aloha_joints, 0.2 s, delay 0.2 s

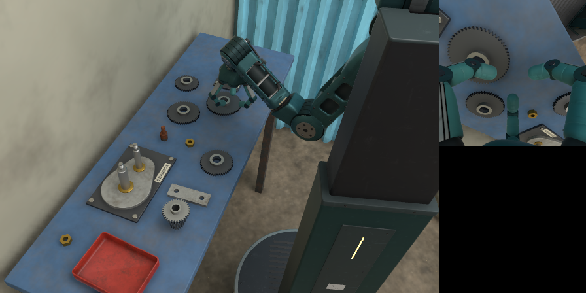R joints -68 15 113 -38 -106 -131, 280 328 60, 0 0 -100, -100 -2 0, 48, tips 0 -32 136, 27 16 136, -28 16 137. Torso joints 684. Base. Camera -676 301 897, 68 4 -74, 9 -100 3
[-1.192, 0.260, 1.971, -0.660, -1.843, -2.284, 0.32, 0.000, -0.032, 0.136, 0.027, 0.016, 0.136, -0.028, 0.016, 0.137, 0.684, 0.000, 0.000, 0.000]

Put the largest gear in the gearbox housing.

[-1.161, 0.277, 1.917, -0.626, -1.782, -2.304, 0.32, 0.000, -0.032, 0.136, 0.027, 0.016, 0.136, -0.028, 0.016, 0.137, 0.684, 0.000, 0.000, -0.001]
